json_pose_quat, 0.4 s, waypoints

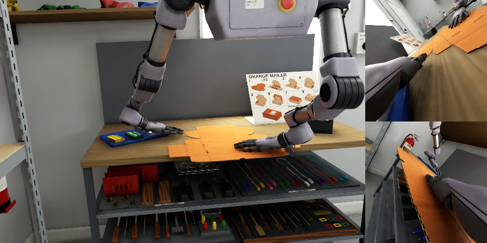R 232 -86 749, 26 29 -92, 52 76 39, 31, tips 56 104 75, 30 145 95, 5 155 100, -20 145 96, -45 124 84. L 483 283 776, 8 -32 -95, -23 92 -33, 28, tips 56 -104 75, 30 -141 101, 5 -153 102, -20 -141 102, -44 -121 88. Base. Camera -894 311 1214, 97 -8 -23, -10 -99 -4
{"right": {"position": [0.232, -0.086, 0.749], "rotation": [0.081, 0.295, 0.935, 0.181], "gripper": 0.031, "thumb": [0.056, 0.104, 0.075], "index": [0.030, 0.145, 0.095], "middle": [0.005, 0.155, 0.100], "ring": [-0.020, 0.145, 0.096], "little": [-0.045, 0.124, 0.084]}, "left": {"position": [0.483, 0.283, 0.776], "rotation": [0.019, -0.118, 0.979, -0.164], "gripper": 0.028, "thumb": [0.056, -0.104, 0.075], "index": [0.030, -0.141, 0.101], "middle": [0.005, -0.153, 0.102], "ring": [-0.020, -0.141, 0.102], "little": [-0.044, -0.121, 0.088]}, "base": [0.000, 0.000, 0.000]}

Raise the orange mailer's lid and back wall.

{"right": {"position": [0.246, -0.094, 0.747], "rotation": [0.207, 0.248, 0.930, 0.176], "gripper": 0.029, "index": [0.031, 0.143, 0.098], "middle": [0.005, 0.152, 0.103], "ring": [-0.020, 0.144, 0.098], "little": [-0.044, 0.124, 0.084]}, "left": {"position": [0.482, 0.283, 0.775], "rotation": [0.019, -0.119, 0.979, -0.163], "index": [0.030, -0.143, 0.097], "ring": [-0.020, -0.144, 0.098], "little": [-0.044, -0.122, 0.085]}}
